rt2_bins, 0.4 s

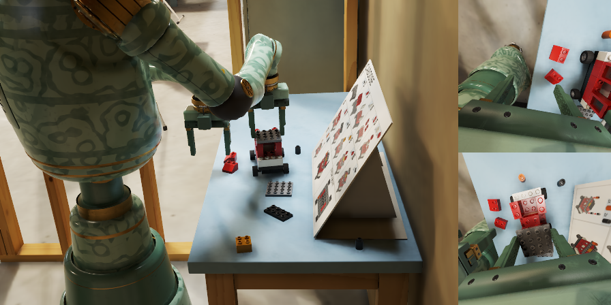R 441 32 852, 0 0 -100, 94 -35 0, 63. L 306 104 804, 0 0 -100, 86 -52 0, 82. Base. Camera -141 -1210 1440, 32 85 -42, 92 -39 -8

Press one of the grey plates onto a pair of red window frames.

0 129 130 125 127 128 128 133 128 128 128 128 128 128 65 128 128 128
